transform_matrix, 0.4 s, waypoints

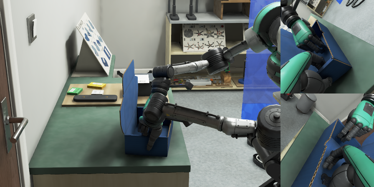R 523 2 16, 15 -1 -99, 18 98 1, 13, tips 14 36 122, 22 61 123, 6 66 125, -10 40 64, -21 39 58. L 550 152 37, 23 -9 -97, 16 99 -5, 5, tips 14 -44 123, 23 -64 124, 6 -64 123, -10 -43 56, -22 -42 51. Base. Camera 591 1396 682, -1 -94 -35, -100 1 -1
right matrix: -0.974 0.176 0.146 0.523 0.176 0.984 -0.012 0.002 -0.146 0.014 -0.989 0.016; gripper: 0.013; thumb: 0.014 0.036 0.122; index: 0.022 0.061 0.123; middle: 0.006 0.066 0.125; ring: -0.010 0.040 0.064; little: -0.021 0.039 0.058
left matrix: -0.960 0.157 0.232 0.550 0.140 0.986 -0.087 0.152 -0.243 -0.051 -0.969 0.037; gripper: 0.005; thumb: 0.014 -0.044 0.123; index: 0.023 -0.064 0.124; middle: 0.006 -0.064 0.123; ring: -0.010 -0.043 0.056; little: -0.022 -0.042 0.051
base: 0.000 0.000 0.000

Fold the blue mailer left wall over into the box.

right matrix: -0.983 0.126 0.134 0.525 0.124 0.992 -0.019 -0.002 -0.136 -0.002 -0.991 0.006; gripper: 0.022; thumb: 0.015 0.028 0.124; index: 0.024 0.065 0.126
left matrix: -0.974 0.097 0.203 0.543 0.087 0.995 -0.057 0.151 -0.208 -0.038 -0.977 0.032; gripper: 0.000; thumb: 0.017 -0.060 0.116; index: 0.022 -0.061 0.123; middle: 0.006 -0.061 0.123; ring: -0.011 -0.042 0.056; little: -0.021 -0.041 0.051
